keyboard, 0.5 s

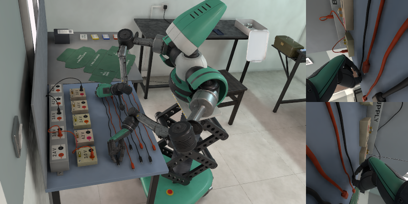R -190 958 1365, -22 60 77, -96 0 -28, 4, tips 15 33 124, 16 61 125, 6 44 74, -10 40 66, -22 40 59. L -44 961 873, 22 60 -77, 96 0 28, 2, tips 15 -35 125, 15 -60 126, 7 -44 74, -10 -40 66, -21 -39 59. Base. Camera 972, 7 58 81, 99 -12 0

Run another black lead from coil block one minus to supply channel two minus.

R> f3 x4 thumb 1 7 -2 index 0 -7 -1 middle 1 0 -2 ring 0 0 -1 L> f1 s1 x2 thumb 1 -10 -4 index 2 10 -4 middle 0 0 -3 ring 0 0 -3 little 1 0 -3
